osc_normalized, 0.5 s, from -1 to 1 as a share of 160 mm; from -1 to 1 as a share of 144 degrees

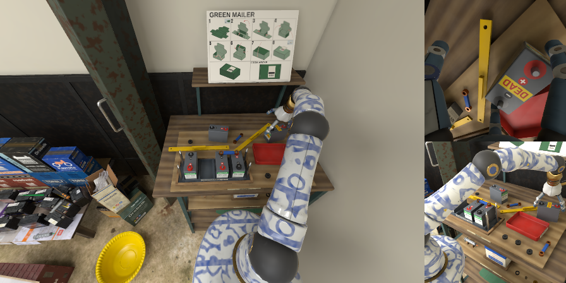R 687 -243 949, 31 10 -94, -91 -26 -33, 142, tips 0 -81 147, 73 42 145, -72 41 146. Base. Camera 19 148 1549, 67 -2 -74, -4 -100 0

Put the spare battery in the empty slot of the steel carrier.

[0.001, 0.000, 0.078, 0.000, 0.000, 0.000, -1.00, 0.000, 0.000, 0.000, -0.014, -0.007, 0.010, 0.016, -0.003, 0.008, 0.000, 0.000, 0.000]
